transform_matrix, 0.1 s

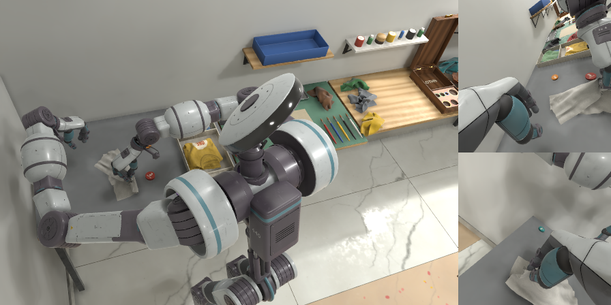R 567 187 96, 0 -3 -100, 17 98 -3, 0, tips 19 49 153, 32 63 155, 6 62 153. L 781 299 172, -1 0 -100, -37 93 0, 26, tips 21 -35 153, 30 -81 155, 6 -81 154. Base. Camera -381 511 1531, 45 -42 -78, -58 -81 10
right matrix: -0.985 0.170 0.000 0.567 0.170 0.985 -0.030 0.187 -0.005 -0.030 -1.000 0.096; gripper: 0.000; thumb: 0.019 0.049 0.153; index: 0.032 0.063 0.155; middle: 0.006 0.062 0.153
left matrix: -0.930 -0.368 -0.008 0.781 -0.368 0.930 0.001 0.299 0.007 0.003 -1.000 0.172; gripper: 0.026; thumb: 0.021 -0.035 0.153; index: 0.030 -0.081 0.155; middle: 0.006 -0.081 0.154
base: 0.000 0.000 0.000

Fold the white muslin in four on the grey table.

right matrix: -0.990 0.143 -0.005 0.562 0.143 0.988 -0.058 0.169 -0.004 -0.059 -0.998 0.099; thumb: 0.026 0.080 0.139; index: 0.028 0.041 0.145; middle: 0.007 0.054 0.149
left matrix: -0.930 -0.368 -0.008 0.781 -0.368 0.930 0.001 0.299 0.007 0.004 -1.000 0.172; thumb: 0.022 -0.035 0.153; index: 0.029 -0.081 0.154; middle: 0.006 -0.082 0.155
